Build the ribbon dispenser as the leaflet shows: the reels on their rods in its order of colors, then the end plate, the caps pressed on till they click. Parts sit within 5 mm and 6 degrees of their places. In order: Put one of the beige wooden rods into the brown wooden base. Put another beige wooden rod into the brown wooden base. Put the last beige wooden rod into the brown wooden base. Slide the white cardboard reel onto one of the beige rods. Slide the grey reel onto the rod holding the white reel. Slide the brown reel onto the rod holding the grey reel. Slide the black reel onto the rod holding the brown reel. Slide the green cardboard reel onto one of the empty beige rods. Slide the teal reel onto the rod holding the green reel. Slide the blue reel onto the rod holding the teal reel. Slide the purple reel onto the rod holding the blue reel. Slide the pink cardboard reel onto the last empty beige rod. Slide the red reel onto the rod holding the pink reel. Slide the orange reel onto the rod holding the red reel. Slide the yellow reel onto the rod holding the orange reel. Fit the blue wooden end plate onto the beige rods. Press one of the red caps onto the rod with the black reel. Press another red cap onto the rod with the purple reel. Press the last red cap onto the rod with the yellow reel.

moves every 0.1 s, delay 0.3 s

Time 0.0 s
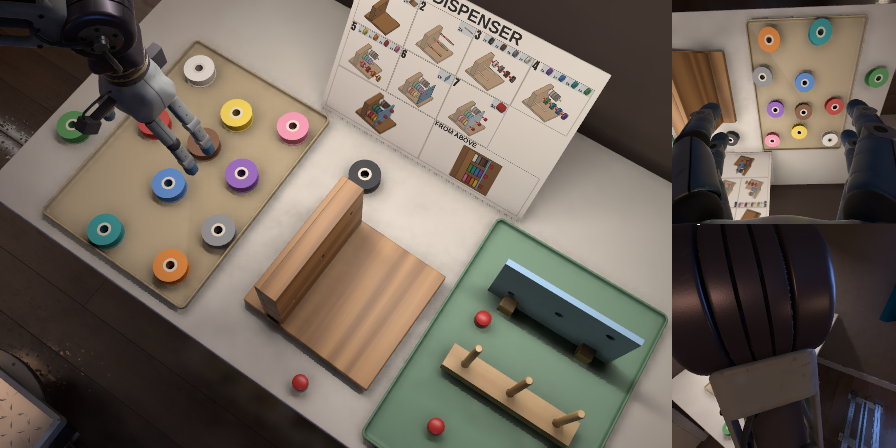C569 R440710366499600500418499557126t518426647i518574647m482574647r482426647e353620348

hold
B500497500
B500490500
B500478500
B500467500
B500457500
B501449500
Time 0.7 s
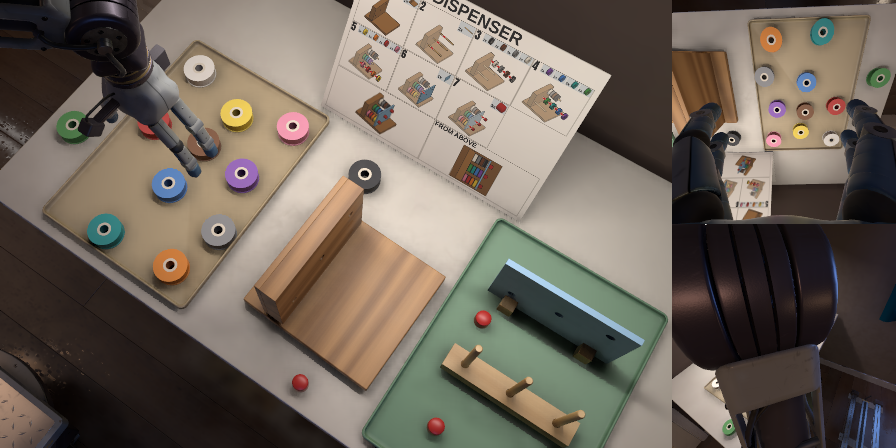C569 R444710364499600500418500557126t518426647i518574647m482574647r482426647e356620345

B501441501
B500435501
B500432500
B501430500
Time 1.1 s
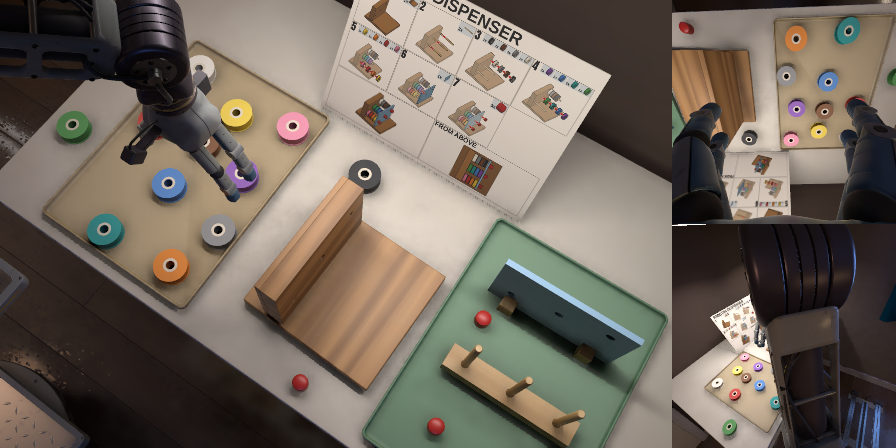C569 R458710355499600500418500557126t518426647i518574647m482574647r482426647e368620338

B501429500
B500430501
B500434501
B500439501
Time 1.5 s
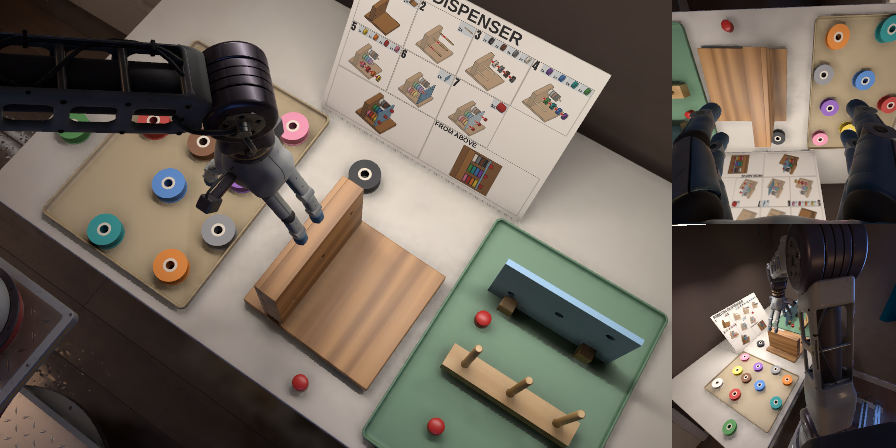C569 R481710339499600500418499557126t518426647i518574647m482574647r482426647e391620322

B500445500
B501453500
B501463500
B500473500
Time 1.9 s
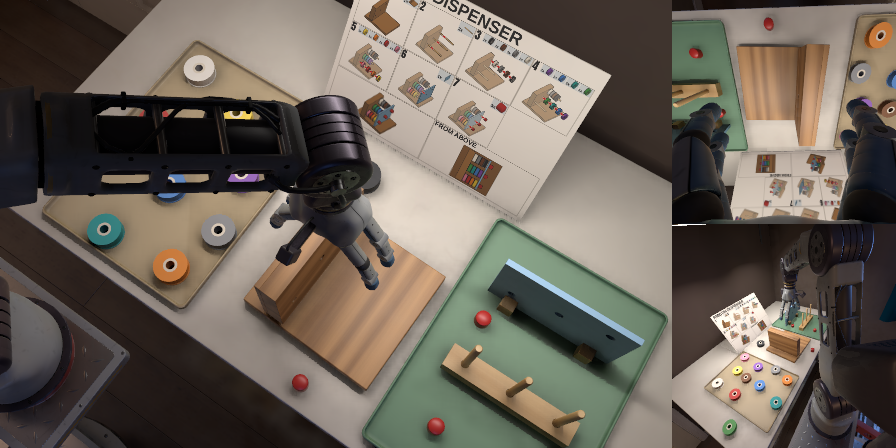C569 R503710324499600500418499557126t518426647i518574647m482574647r482426647e414620307

B499484500
hold
hold
hold
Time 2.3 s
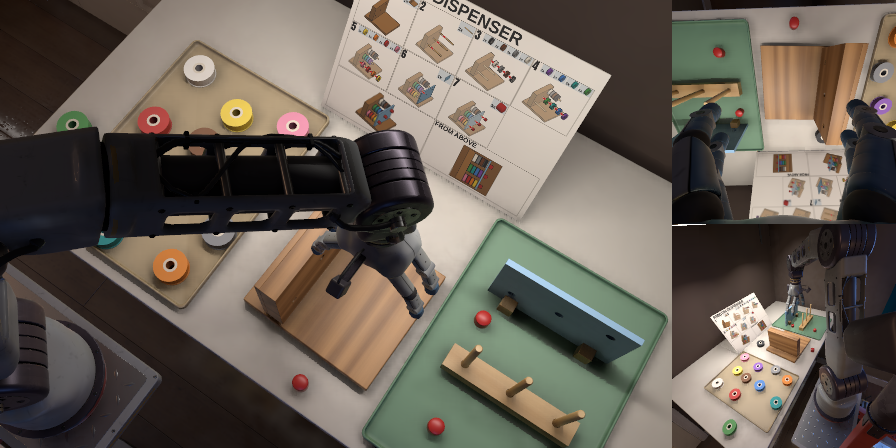C569 R516710316499600500418499557126t518426647i518574647m482574647r482426647e427620298

hold
hold
R497503503t500502500i500498500m500498500r500502500
R494507507t500506500i500494500m500494500r500506500
R488513513t500509500i500491500m500491500r500509500
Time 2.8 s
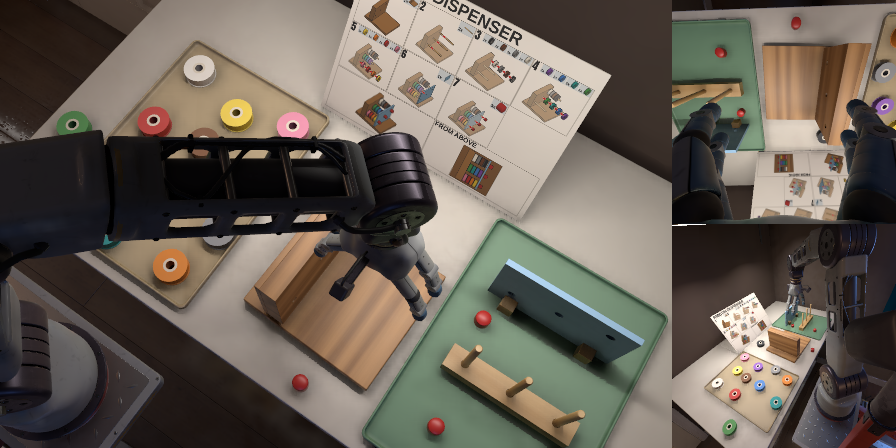C569 R516710316499600500418499557126t518426647i518574647m482574647r482426647e428620297

R482518518500501500500t500510500i500490500m500490500r500510500
R476523524t500509500i500490500m500490500r500510500
R472525528t500507500i500490500m500490500r500510500
R470527530500501500500t500506500i500489500m500489500r500511500
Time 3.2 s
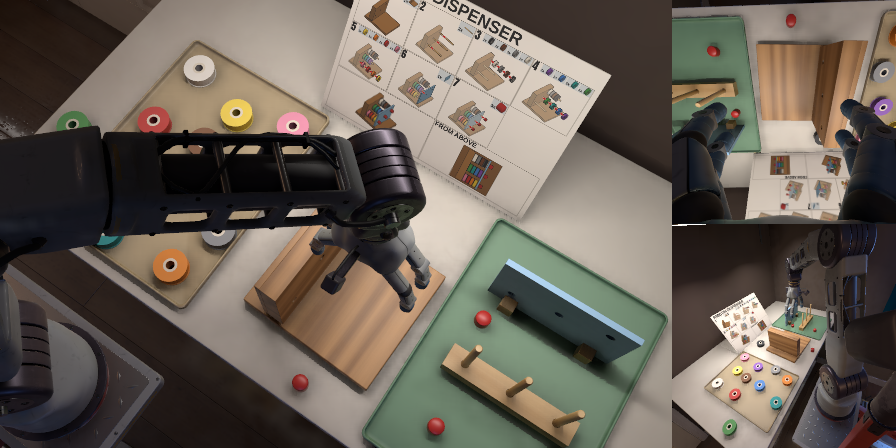C569 R512714320499600500418500557116t518434647i518566647m482566647r482434647e428620297

R470527530t500505500i500489500m500489500r500511500
R473525527501501500500t500506500i500489500m500489500r500511500
R477520522t500507500i500496500m500496500r500504500
R484514515t500508500i500496500m500496500r500504500
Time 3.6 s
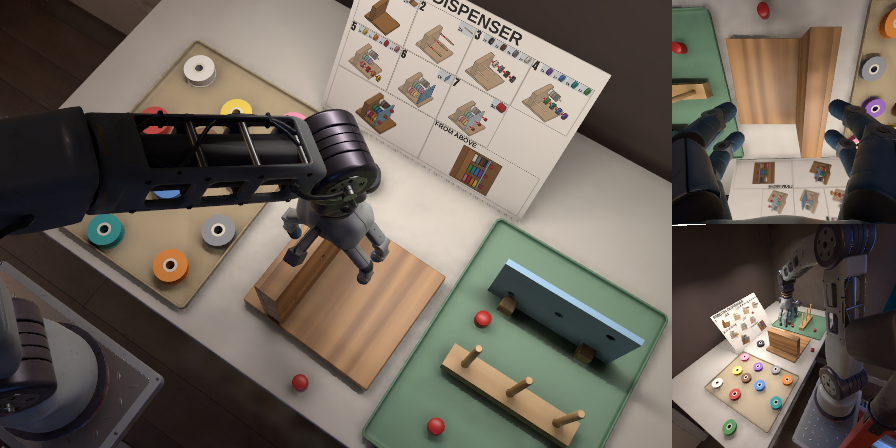C569 R499726333500600499419500558091t518444647i518551647m482551647r482449647e423619301

R490509509t500508500i500497500m500497500r500503500
R496505504500501500500t500502500i500490499m500490499r500510499
Rt500497500i500500499m500500499r500500499
Rt500500499i500501500m500501500r500499500
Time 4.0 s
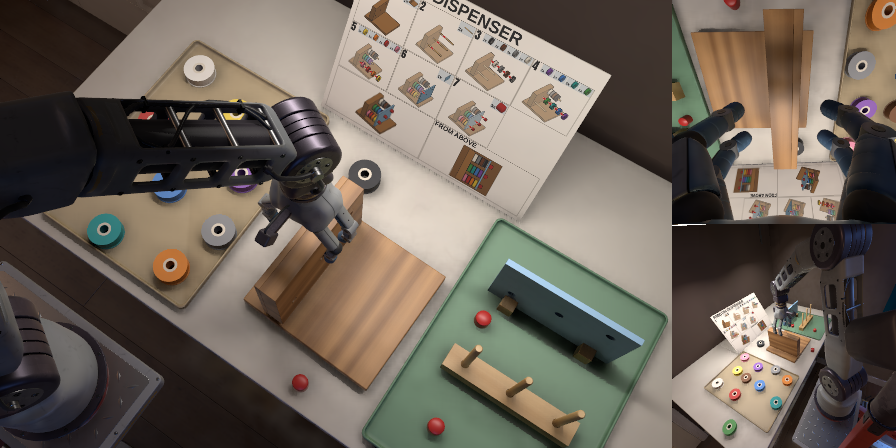C569 R493732339500600500419500559077t518452647i518546647m482546647r482454647e422619303

Ri500499500m500499500r500501500
Rt500510499i500484498m500484498r500516498
R500504499t500502500i500497500m500497500r500503500
R501511499t500503500i500498500m500498500r500502500
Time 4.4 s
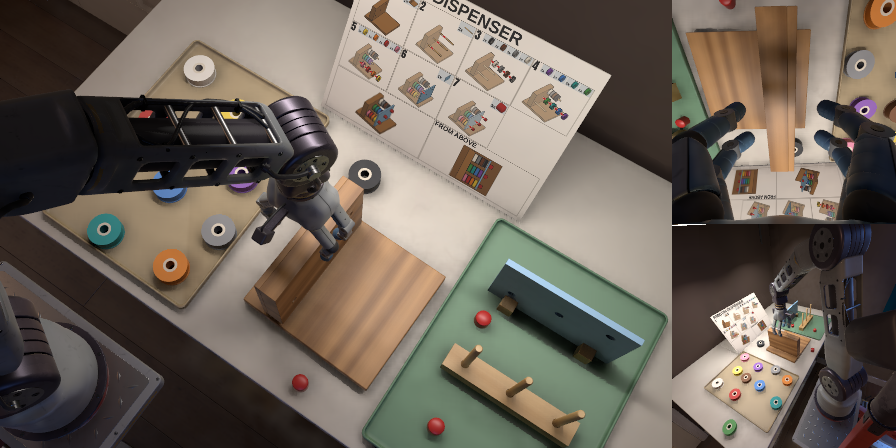C569 R492733340500600500419500559073t518453647i518543646m482543646r482457646e422619303

R502521498t500504501i500499501m500499501r500501501
R502527498i500495500m500495500r500505500
R501530498t500505500
R500528499t500505500i500495500m500495500r500505500
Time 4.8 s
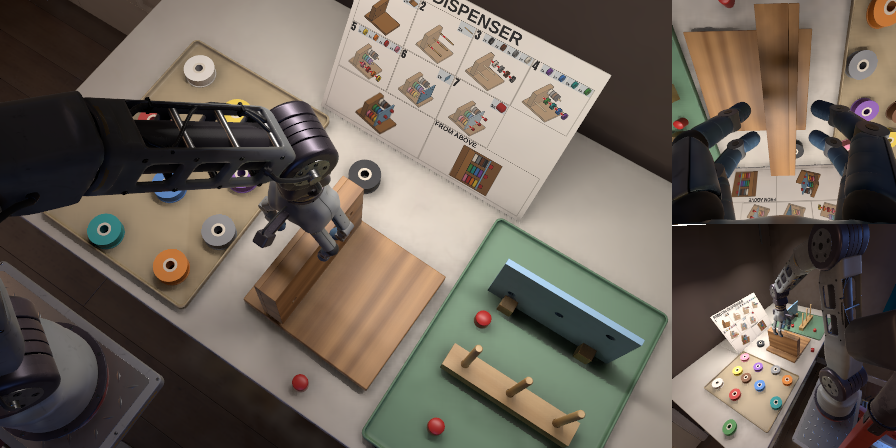C569 R492737339500600500419500559060t518460646i518536646m482536646r482464646e425620305

R500521500t500505499i500495500m500495500r500505500
R499513500t500505500
R500506500t500505500i500496500m500496500r500504500
Rt500504500i500496500m500496500r500504500
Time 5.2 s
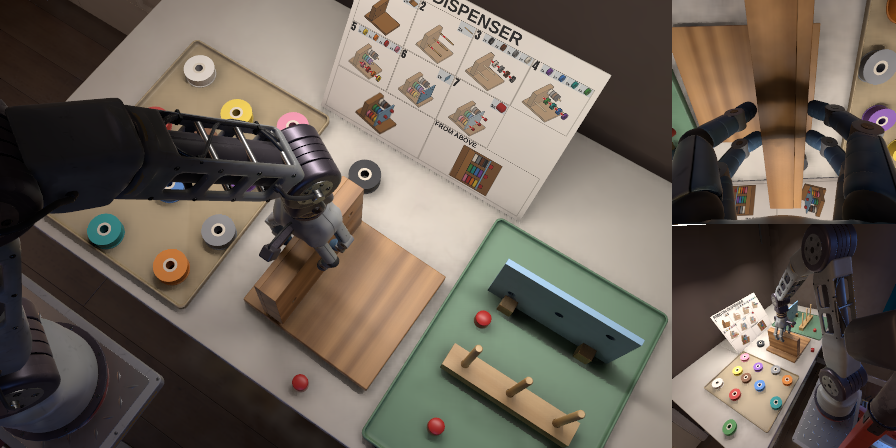C569 R493748339500600500419500559049t518465647i518530646m482530646r482470646e430622307

R500500500501500500500t500505500i500496500m500496500r500499500
Rt500505500i500501500m500501500r500499500
Rt500505500i500501500m500501500
Rt500508498i500487497m500487497r500514497
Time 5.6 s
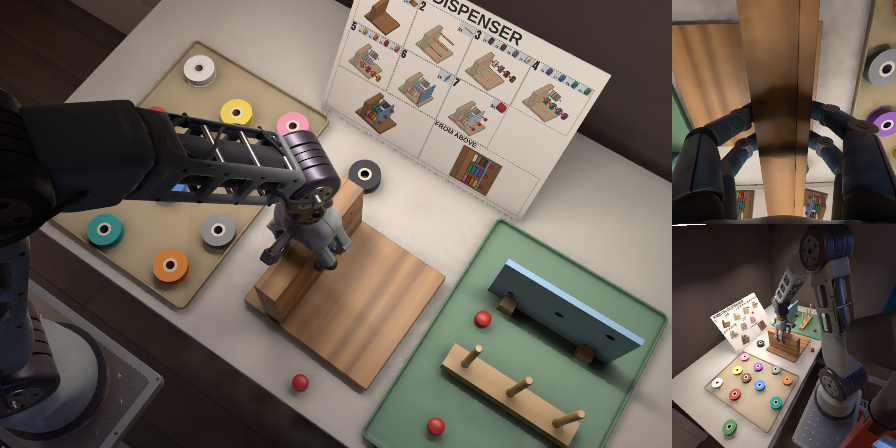C569 R493750339500600500419500559039t518471646i518526646m482526646r482473647e432623308

Rt500517494i500473490m500473490r500527491
Rt500525489i500463483m500463483r500536484
Ri500465484m500465484r500535485
Rt500524490
